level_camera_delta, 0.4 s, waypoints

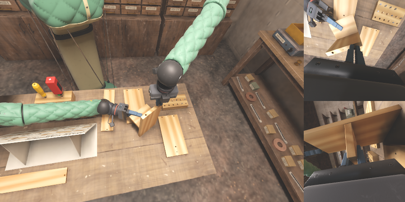R 32 750 348, 98 -1 -22, 1 100 -1, 16. L 112 584 343, 0 100 0, 98 0 18, 6. Base. Camera 868, 11 85 51, 99 -13 0

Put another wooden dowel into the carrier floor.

R499502500500500500484 L499500500500500500512 B500500500
